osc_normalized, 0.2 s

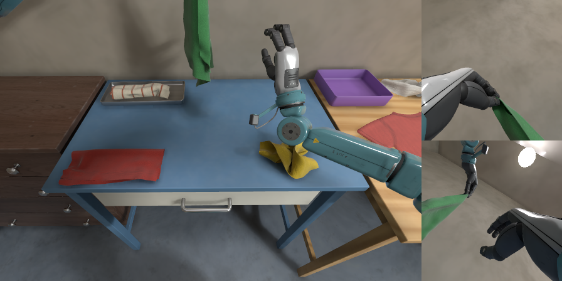R 682 -139 1064, 96 24 12, -11 -3 99, 34, tips 15 22 124, 21 71 125, 4 71 125. L 715 31 1251, 70 -24 -68, -64 23 -74, 0, tips 15 -42 125, 21 -52 126, 5 -48 126. Base. Head 0 49. Camera 184 0 1270, 66 0 -75, 0 -100 0

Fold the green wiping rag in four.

[0.042, 0.021, 0.041, 0.022, -0.099, 0.014, 0.29, 0.000, 0.000, 0.000, 0.000, 0.000, 0.000, 0.000, 0.000, 0.000, 0.132, -0.029, 0.192, 0.000, 0.027, -0.017, 1.00, 0.000, 0.000, 0.000, 0.000, 0.000, 0.000, 0.000, 0.000, 0.000, 0.000, 0.000, 0.000, 0.000, 0.000]
